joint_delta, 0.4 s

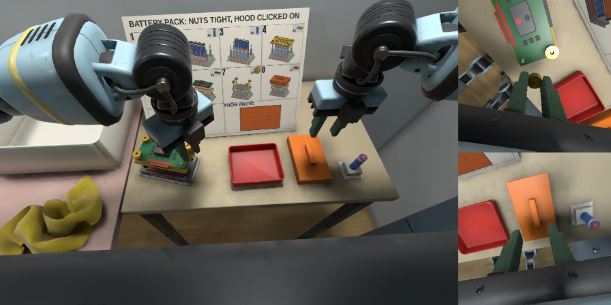R joints 122 50 -97 115 -89 86 64, 462 -226 931, 1 -1 -100, 1 -100 1, 36. L joints 111 26 -85 112 -94 94 128, 428 67 922, 0 0 -100, 67 -74 0, 19. Torso joints 408. Base. Head -3 58. Camera 182 -3 1299, 53 -3 -84, -5 -100 0

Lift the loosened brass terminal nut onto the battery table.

L513461483470501485053492 B500500500 E500500
